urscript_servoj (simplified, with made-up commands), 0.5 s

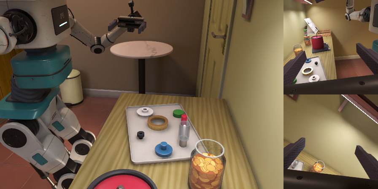R joints 10 85 60 136 -100 95 18, 380 -402 499, 95 -14 -29, -1 -91 42, 128. L joints 33 34 -10 104 126 -85 131, 395 87 300, -19 -98 -7, -98 19 6, 128. Torso joints 312. Camera 451 -967 481, 2 90 -44, 100 -2 -1
right: servoj([0.1769, 1.4898, 1.0386, 2.3749, -1.7445, 1.6521, 0.3177])
right: rq_move(0)
left: servoj([0.5716, 0.5980, -0.1794, 1.8103, 2.1989, -1.4865, 2.2865])
left: rq_move(0)
set_torso([0.312])

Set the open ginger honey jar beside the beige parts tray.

right: servoj([0.1450, 1.4224, 1.0032, 2.3940, -1.8174, 1.6217, 0.2832])
right: rq_move(44)
left: servoj([0.5725, 0.5976, -0.1804, 1.8096, 2.1983, -1.4863, 2.2868])
